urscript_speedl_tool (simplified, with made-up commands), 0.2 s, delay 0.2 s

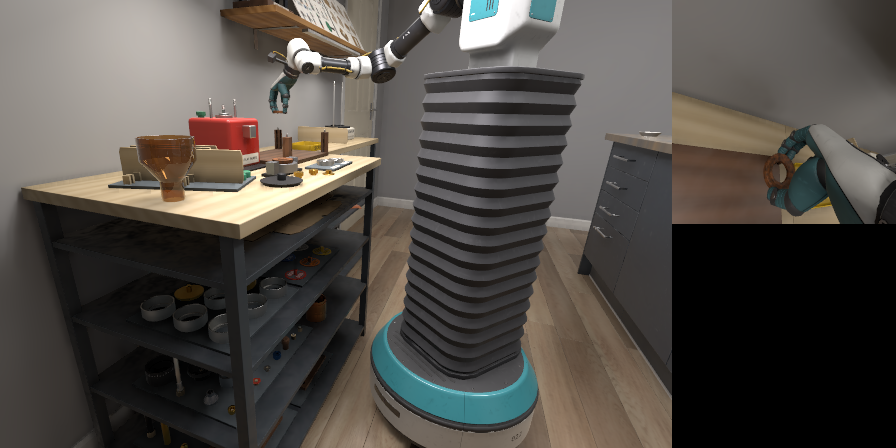R -217 11 1394, -1 100 0, -68 -1 73, 46, tips 15 16 124, 24 76 125, 6 77 125, -10 42 56, -22 42 51. Base. Camera 1025, 1 32 95, 100 -2 0

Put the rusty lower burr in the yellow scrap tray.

speedl(in_tool([-0.173, 0.117, 0.108, -0.03, -0.01, 0.58]), a=5)
rq_move(172)
set_thumb([0.000, 0.000, 0.000])
set_index([0.000, 0.000, 0.000])
set_middle([0.000, 0.000, 0.000])
set_ring([0.000, 0.000, 0.000])
set_little([0.000, 0.000, 0.000])
set_base([0.000, 0.000, 0.00])
